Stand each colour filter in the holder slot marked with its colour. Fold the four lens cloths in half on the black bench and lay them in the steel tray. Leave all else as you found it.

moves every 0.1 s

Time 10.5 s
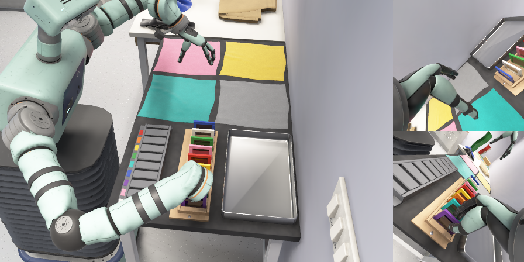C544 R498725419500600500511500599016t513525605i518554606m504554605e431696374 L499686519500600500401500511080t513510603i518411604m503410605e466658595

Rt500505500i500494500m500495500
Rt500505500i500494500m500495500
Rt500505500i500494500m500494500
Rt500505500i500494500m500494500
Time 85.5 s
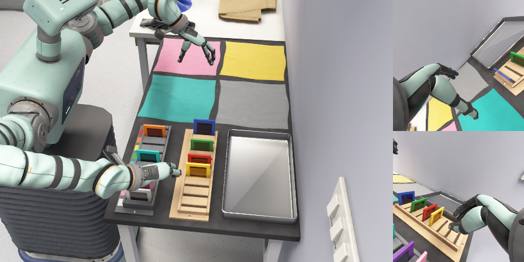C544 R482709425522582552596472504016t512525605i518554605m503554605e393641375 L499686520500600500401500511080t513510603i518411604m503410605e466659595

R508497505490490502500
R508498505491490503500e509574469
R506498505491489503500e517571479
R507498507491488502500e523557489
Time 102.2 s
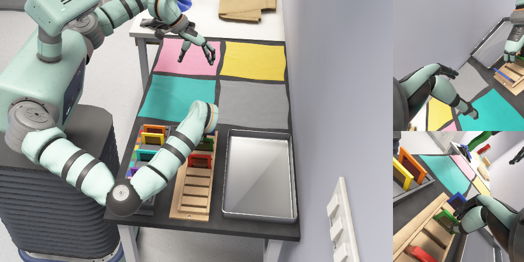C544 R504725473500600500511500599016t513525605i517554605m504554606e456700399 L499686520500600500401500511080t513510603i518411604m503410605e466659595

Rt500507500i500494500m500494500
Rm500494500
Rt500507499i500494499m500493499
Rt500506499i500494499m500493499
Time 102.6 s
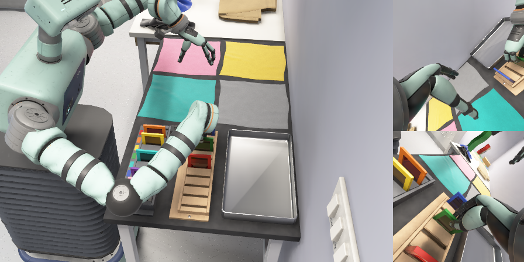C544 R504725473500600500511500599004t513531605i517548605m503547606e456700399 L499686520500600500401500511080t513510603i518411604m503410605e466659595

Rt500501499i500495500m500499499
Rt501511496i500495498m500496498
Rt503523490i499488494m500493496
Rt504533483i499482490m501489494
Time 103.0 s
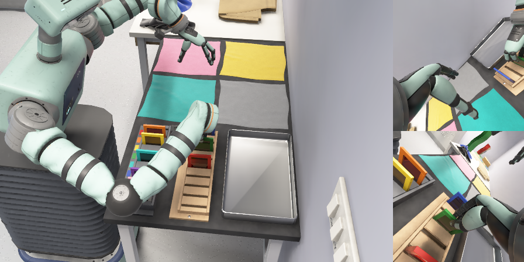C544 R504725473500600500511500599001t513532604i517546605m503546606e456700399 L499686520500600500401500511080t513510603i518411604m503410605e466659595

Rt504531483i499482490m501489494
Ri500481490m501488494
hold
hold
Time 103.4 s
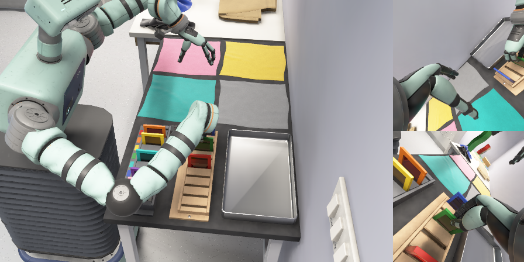C544 R504725473500600500511500599000t513533604i517546605m505546606e456701399 L499686520500600500401500511080t513510603i518411604m503410605e466659595

R499496500
R499492500
R499486499
R499481499
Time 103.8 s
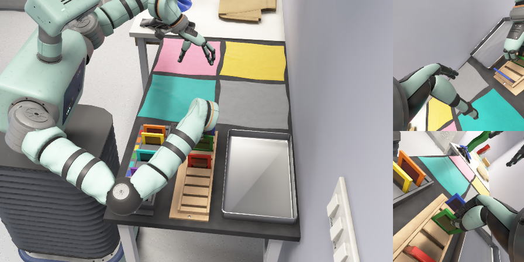C544 R504722473500600500511500599000t513534604i516546605m505546606e456699399 L499686520500600500401500511080t513510603i518411604m503410605e466659595

R499475500
R499470500499500501500
R499467500
R498467500
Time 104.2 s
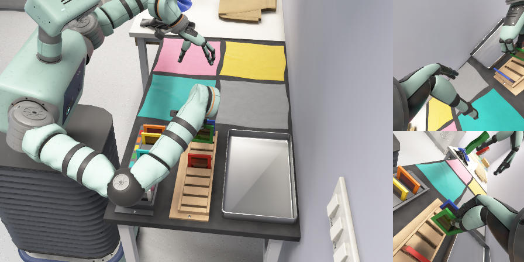C544 R504710473500600499511501599000t513534604i516546605m505546606e458690400 L499686520500600500401500511080t513510603i518411604m503410605e466658595

R495468500
R490471500
R480479498
R472488497
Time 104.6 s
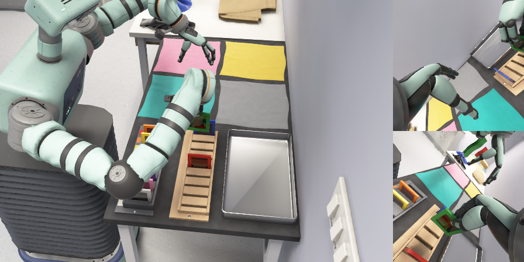C544 R500698473500600499511501599000t513534604i516546605m505546606e458683398 L499686520500600500401500511080t513510603i518411604m503410605e466659595

R469494497
R468498497
R468499497
R468499497e489504487
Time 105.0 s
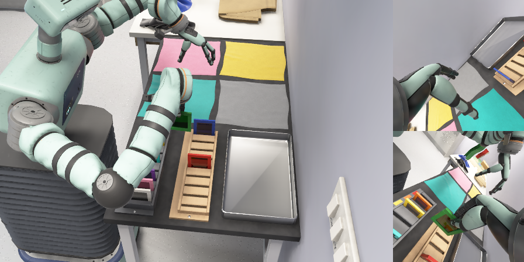C544 R486697471500600499511501599000t513534604i516546605m505546606e452682391 L499686520500600500401500511080t513510603i518411604m503410605e466659595

R467499497
R467499497
R468501497
R470505497
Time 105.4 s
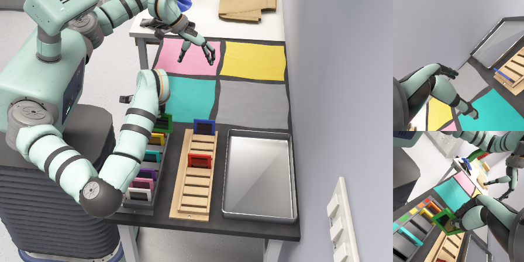C544 R472697470500600499511501599000t513534604i516546605m505546606e447682385 L499686520500600500401500511080t513510603i518411604m503410605e466658595

R477513498
R484522499
R491527499
R496529500t503529485i500481490m499487493
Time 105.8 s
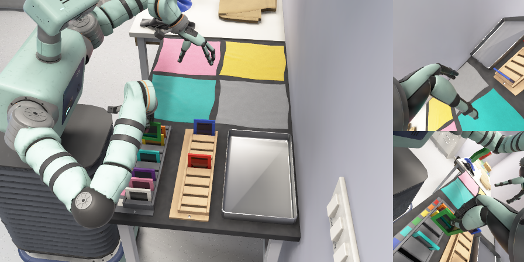C544 R465707469500600499511501599000t513534604i516546605m505546606e443687381 L499686520500600500401500511080t513510603i518411604m503410605e466658595

R499525500
R499518500
R498511501t503530484i499482491m497486492
R499506501
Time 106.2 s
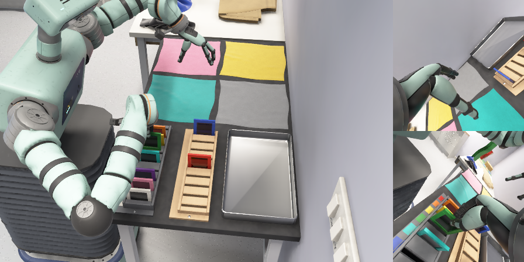C544 R465716469500600500511501599000t513533604i517545605m506545606e441693381 L499686520500600500401500511080t513510603i518411604m503410605e466658595

R499503500
Rm501489494
Rm502491495
hold
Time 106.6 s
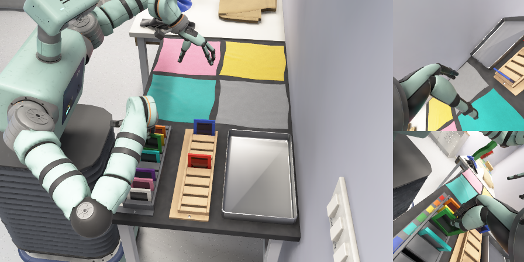C544 R465717469500600499511501599000t513533604i518546605m505545606e441694381 L499686520500600500401500511080t513510603i518411604m503410605e466658595

R499498500500499500500m499488493
R499499500501497500500
R499501500502495499500
R498502499502494499500
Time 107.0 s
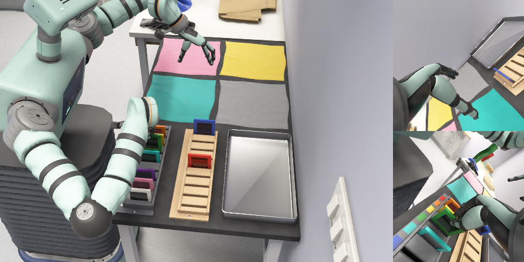C544 R465717469500600501507499600000t513533604i518546605m504545605e441695381 L499686520500600500401500511080t513510603i518411604m503410605e466658595

R498501499502494500500e499510501
hold
R499499500500499500500
hold
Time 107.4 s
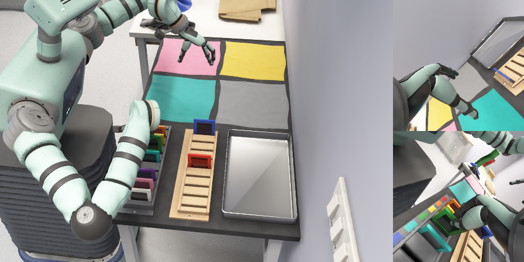C544 R464718469500600503501497600000t513533604i518546605m504545605e440697381 L499686520500600500401500511080t513510603i518411604m503410605e466659595

hold
R498499500500502500500
R498499500500505499500
R498500500501505498500
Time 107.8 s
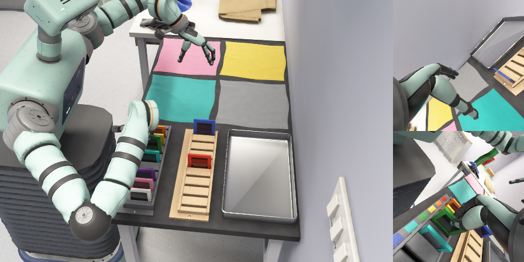C544 R464718469501600503505497600000t513533604i518546605m504545605e440697380 L499686520500600500401500511080t513510603i518411604m503410605e466659595

R498502500
R499504500
R499504500
R499499500
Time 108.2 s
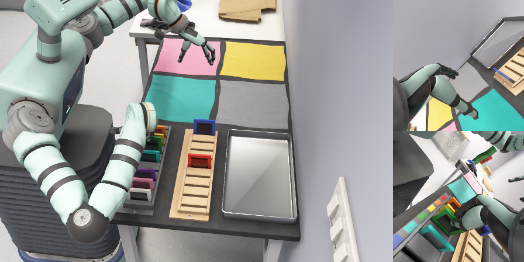C544 R464719469502600504507496600000t513533604i518546605m504545605e439698380 L499686520500600500401500511080t513510603i518411604m503410605e466658595

hold
hold
hold
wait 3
R499499501
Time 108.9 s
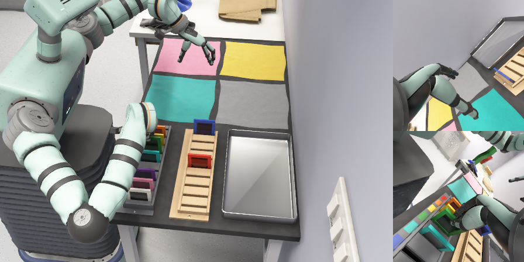C544 R464719469502600503507497600000t513533604i518546605m504545605e439698380 L499686520500600500401500511080t513510603i518411604m503410605e466659595

R499501501
R499502500
R499503500
R499503500
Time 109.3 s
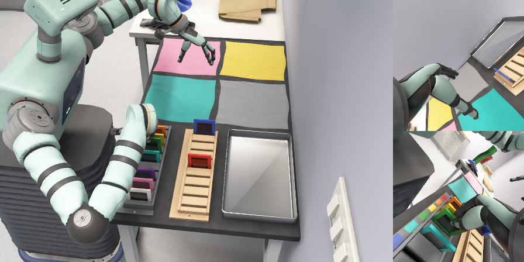C544 R464721469502600503507497600000t513533604i518546605m504545605e438699380 L499686520500600500401500511080t513510603i518411604m503410605e466659595

R499503500500500501500
R499503500
R499503501
R499503501
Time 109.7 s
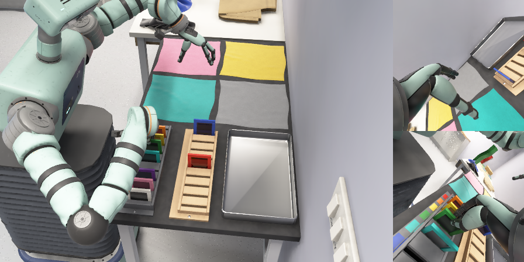C544 R464723469501600503507497600000t513533604i518546605m504545605e438700380 L499686520500600500401500511080t513510603i518411604m503410605e466659595

R499503500
R500502500
R500502500
R499502501
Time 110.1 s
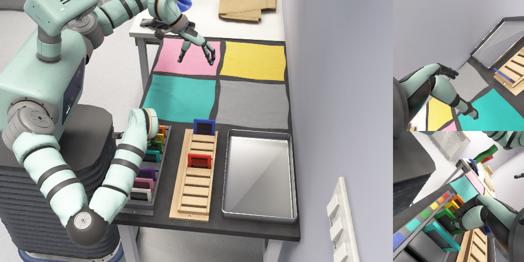C544 R465725469501600503507497600000t513533604i518546605m504545605e438701380 L499686520500600500401500511080t513510603i518411604m503410605e466658595

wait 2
Rt503528486m500489494
Rt501514494i499491496m500495497
Rt500499500i500501500m501500500
Rm501501500
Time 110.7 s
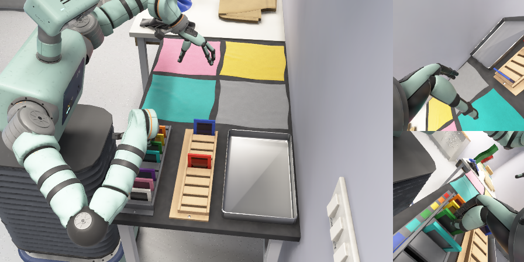C544 R464725469501600503507497600003t513531605i517547605m504546606e438702380 L499686520500600500401500511080t513510603i518411604m503410605e466659595

Rt500499500i500501500m500501500
Rt500499500i500502500m500502500
Rt500497500i500503500m500503500
Rt500493500i500507500m500506500
Rt500495500i500505500
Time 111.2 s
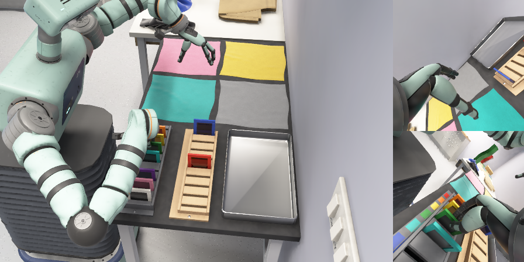C544 R464725469501600503507497600013t513527605i518552605m504551606e438702380 L499686520500600500401500511080t513510603i518411604m503410605e466659595

Ri500502500m499503500
hold
hold
R499496500499500500500
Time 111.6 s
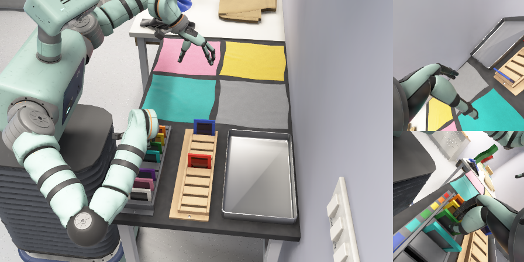C544 R464725469501600503507497600015t513525605i518553605m503553606e438702380 L499686520500600500401500511080t513510603i518411604m503410605e466659595

R499492500499501500500
R499487500499502500500
R500483501498502500500
R506481505498502501500
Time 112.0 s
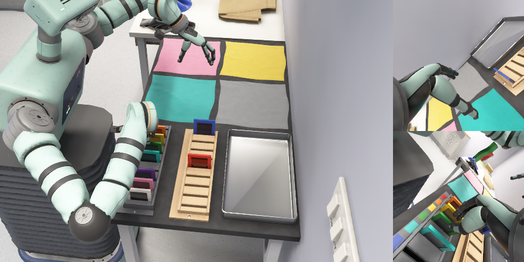C544 R465719469500600501509499600015t513525605i518553605m503553606e440697380 L499686520500600500401500511080t513510603i518411604m503410605e466658595

R513481509498502501500
R520488512
R524495515
R525498516
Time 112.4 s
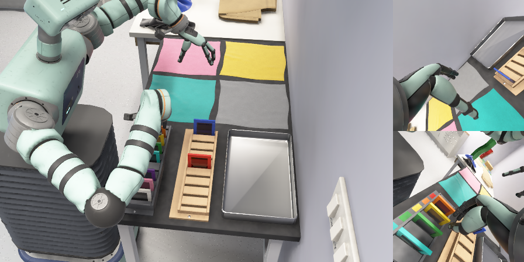C544 R474715475499600499510501599015t513525605i518553605m503553606e448693387 L499686520500600500401500511080t513510603i518411604m503410605e466659595

R525498515
R525498515
R525498516
R525499516
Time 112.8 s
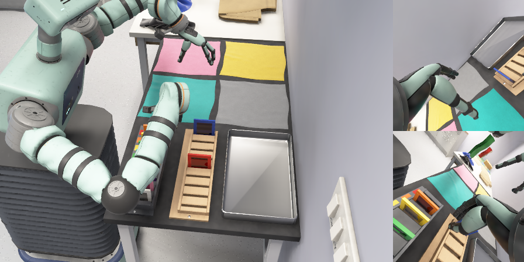C544 R486715482499600499510501599015t513525605i518553605m503553606e455693396 L499686520500600500401500511080t513510603i518411604m503410605e466658595

R526498515
R526498515
R525498515
R525498515e511503525
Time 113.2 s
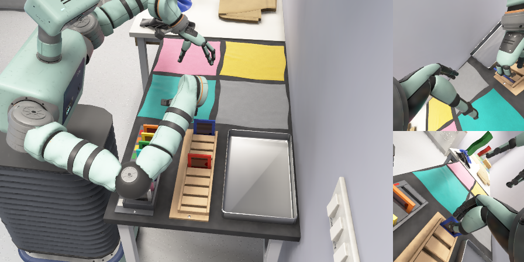C544 R498715489499600499510501599015t513525605i518553605m503553606e461693406 L499686520500600500401500511080t513510603i518411604m503410605e466658595

R524500515
R520508512
R514516508
R507518504
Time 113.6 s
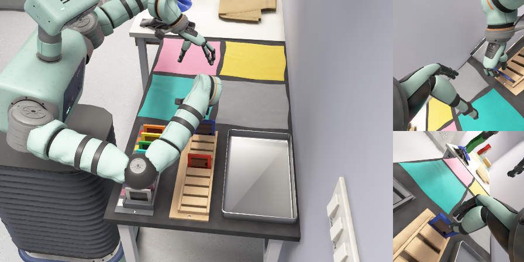C544 R506720493499600499510501599015t513525605i518553605m503553606e464695415 L499686520500600500401500511080t513510603i518411604m503410605e466658595

R501516501
R499512499
R499507499
hold
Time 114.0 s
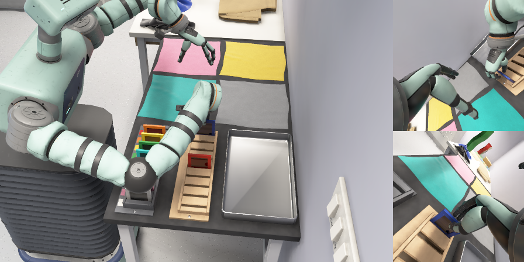C544 R506725493499600499510501599015t513525605i518553605m503553606e463699415 L499686520500600500401500511080t513510603i518411604m503410605e466658595

R498500499
R498500497
R498499495
R498499495
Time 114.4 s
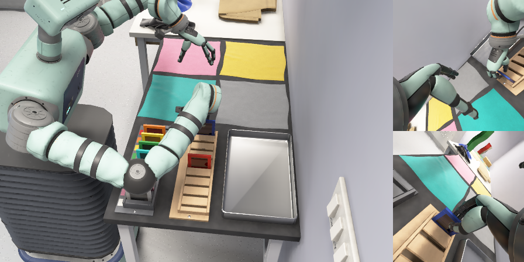C544 R506725492500600499511501599015t513525605i518553605m503553606e463699414 L499686520500600500401500511080t513510603i518411604m503410605e466658595

R498499495
R499498497
hold
hold
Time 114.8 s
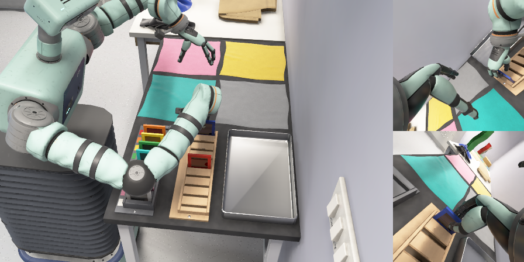C544 R506725491500600499510501599015t513525605i518553605m503553606e462699413 L499686520500600500401500511080t513510603i518411604m503410605e466658595

hold
Rt500506500i500495500m500494500
hold
Rt500506500i500495500m500494499
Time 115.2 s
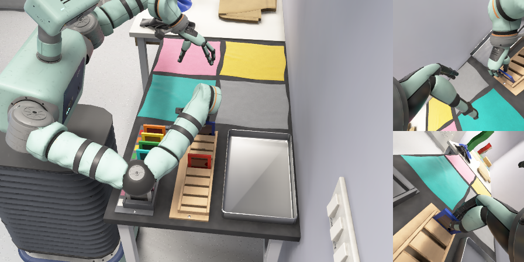C544 R506725491500600499510501599006t513530605i518549605m503548606e462699413 L499686520500600500401500511080t513510603i518411604m503410605e466658595

Rt500505500i500495500m500494499
Rt500505500i500495500m500494500
Rt500500499i500495500m500499500
Rt501513495i500493497m500497498
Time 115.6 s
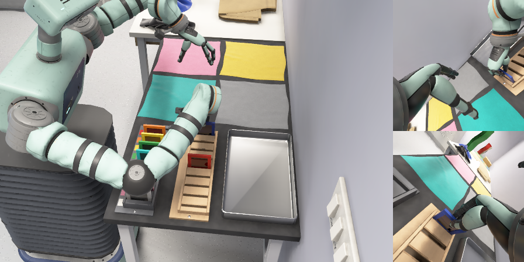C544 R506725491500600499510501599003t513530605i518545606m503546606e462699413 L499686520500600500401500511080t513510603i518411604m503410605e466658595

Rt503525488i499486493m501493495
Rt504533482i498482489m501490494
Rt504531483
Ri497481490m500489494
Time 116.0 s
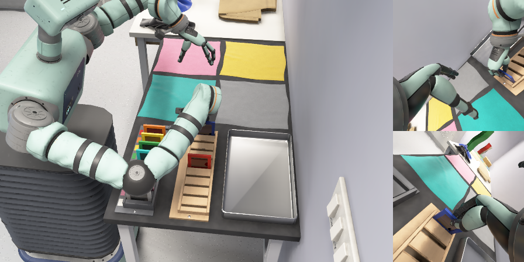C544 R506725491500600499510501599000t513533604i519545605m504546605e462699413 L499686520500600500401500511080t513510603i518411604m503410605e466658595

Rt504530484
hold
hold
R499496499
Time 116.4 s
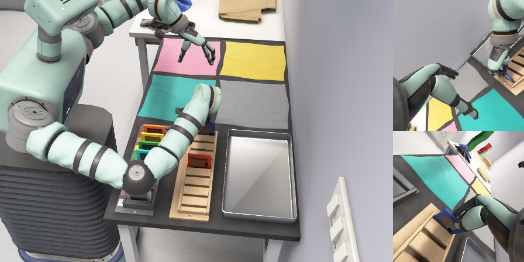C544 R506725491499600499510501599000t513533604i518545605m502545605e462699413 L499686520500600500401500511080t513510603i518411604m503410605e466658595

R499492499
R498485500
R498480500
R499473499
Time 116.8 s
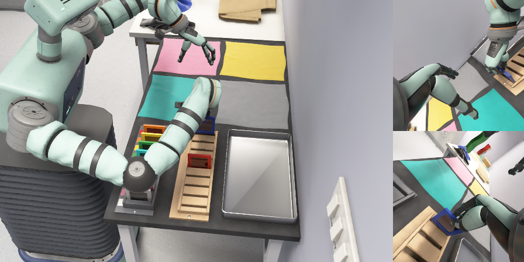C544 R506718491500600499510501599000t513533604i518545605m502545605e463696413 L499686520500600500401500511080t513510603i518411604m503410605e466658595

R499467499500501500500
R499465499
R498466499501500499500
R494468496
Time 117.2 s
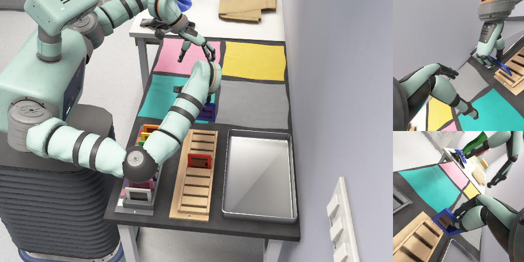C544 R506704491501600500511500599000t513533604i518545605m502545605e465687413 L499686520500600500401500511080t513510603i518411604m503410605e466658595

R488472491
R482481484
R477490479
R474496477
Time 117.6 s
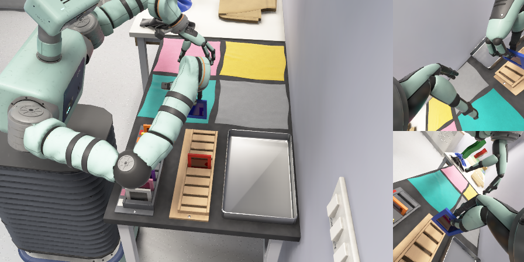C544 R498697484501600500511499599000t513533604i518545605m502545605e462682406 L499686520500600500401500511080t513510603i518411604m503410605e466658595

R474499477t503530484i498480489m503488493
R474499478
R474499478
R474499477
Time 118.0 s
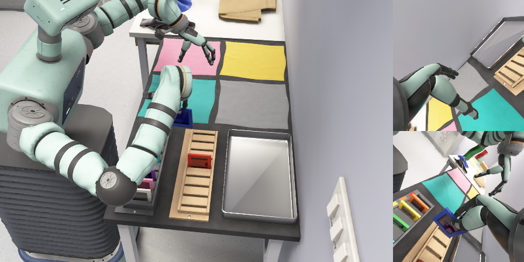C544 R487697474501600501511499599000t513533604i517546605m501544604e455683394 L499686520500600500401500511080t513510603i518411604m503410605e466658595

R474499477
R474500478
R475500478e480503480
R474499478
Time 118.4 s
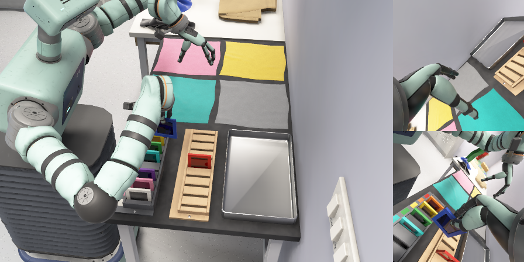C544 R476697464501600501511499599000t514533604i517545605m501544604e445683383 L499686520500600500401500511080t513510603i518411604m503410605e466658595

R474499478
R474500478
R475503478
R480512482
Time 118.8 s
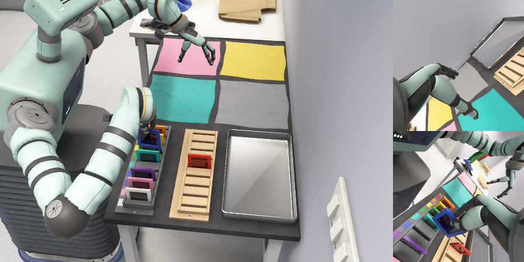C544 R465699454501600501511499599000t514533604i517545605m501544604e432682373 L499686520500600500401500511080t513510603i518411604m503410605e466658595

R485522488
R492528494t501530484
R497529498
R499525500
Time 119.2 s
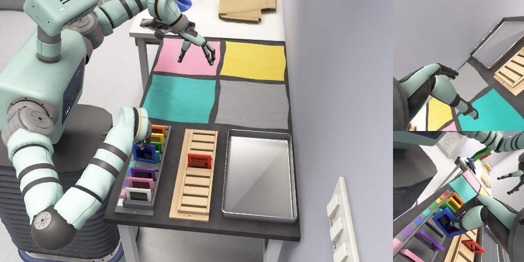C544 R462711451501600500511499599000t514533604i517545605m501544604e425687369 L499686519500600500401500511080t513510603i518411604m503410605e466659595

R499520500
R499513500
R499507501
hold
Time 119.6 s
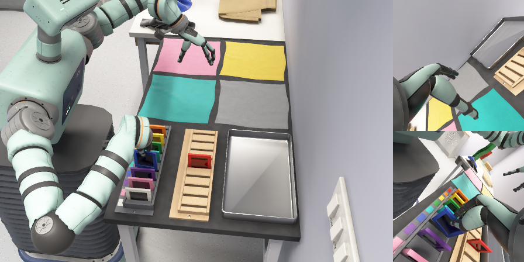C544 R462717451500600500511500599000t514533604i517545605m501544604e424691369 L499686519500600500401500511080t513510603i518411604m503410605e466658595

hold
Rt500530484
hold
R499499500
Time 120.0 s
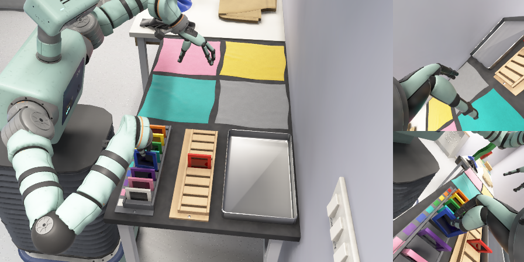C544 R462717451501600500511500599000t513533604i517545605m501544604e424692369 L499686520500600500401500511080t513510603i518411604m503410605e466658595

R499500500501497501500
R499501500502494501500
R499501499503493501500
R499501499502494501500
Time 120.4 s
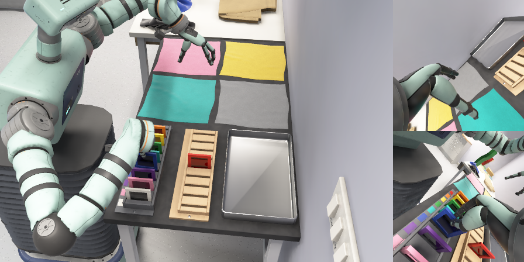C544 R462718451499600504503496600000t513533604i517545605m501544604e424694369 L499686520500600500401500511080t513510603i518411604m503410605e466659595

R499500500501497500500
hold
Rt499530484
hold
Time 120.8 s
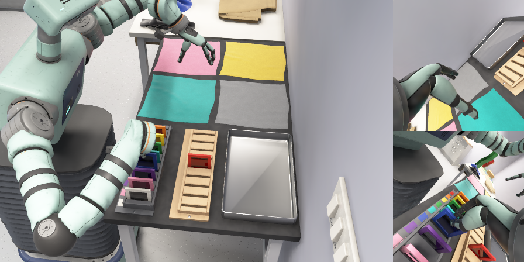C544 R462718451499600504501496600000t512533604i517545605m501544604e424694370 L499686520500600500401500511080t513510603i518411604m503410605e466658595

R500499500
R500499500500499500500
R500499500500498501500
R500501500
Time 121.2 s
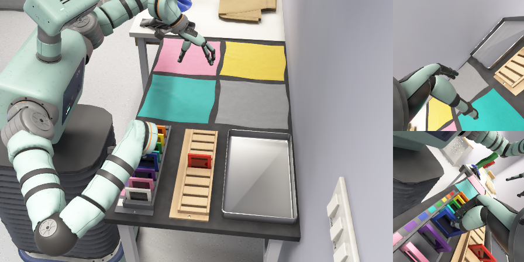C544 R463719451498600504499496600000t512532604i517545605m501544604e424695370 L499686520500600500401500511080t513510603i518411604m503410605e466658595

R499503500
R498503500
R499502500
R499502500
